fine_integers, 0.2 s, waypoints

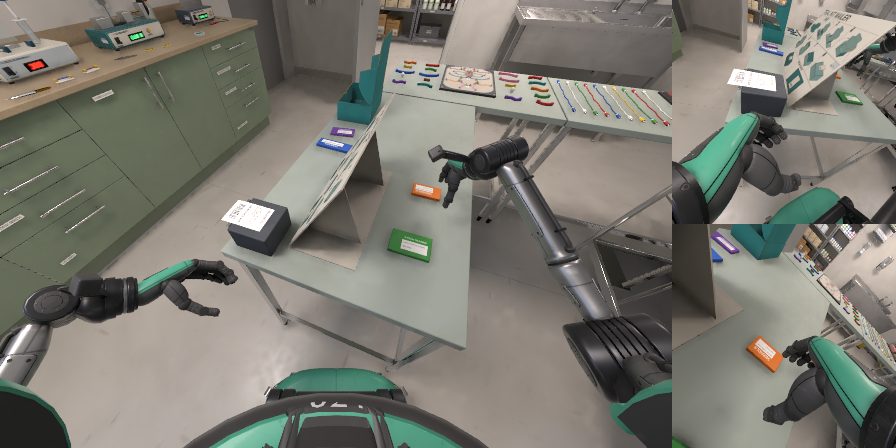R 590 -303 870, 3 0 -100, 98 -22 3, 84, tips 15 -2 124, 21 96 126, 4 96 125, -12 96 122, -27 95 107. L 304 235 848, -18 -74 -65, -98 16 9, 57, tips 15 -10 124, 20 -83 125, 4 -83 125, -12 -83 122, -28 -85 109. Base. Head 0 45. Camera 129 0 1300, 62 0 -78, 0 -100 0
58964,-30307,86978,24308,19520,364,8352,1493,-241,12413,2106,9623,12586,428,9600,12515,-1246,9647,12161,-2748,9455,10717,30381,23537,84791,15630,-17630,6298,5738,1502,-1033,12425,2046,-8276,12490,421,-8266,12493,-1216,-8287,12158,-2758,-8540,10877,0,0,0,8,7871

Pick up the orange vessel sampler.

63847,-29391,87342,25354,18429,218,8340,1485,-183,12417,2109,9615,12590,425,9579,12515,-1249,9627,12163,-2803,9682,10610,30364,23546,84770,15620,-17626,6304,5727,1469,-1024,12425,2050,-8299,12452,418,-8270,12489,-1213,-8304,12159,-2825,-8470,10948,5,-15,1,-1,7868
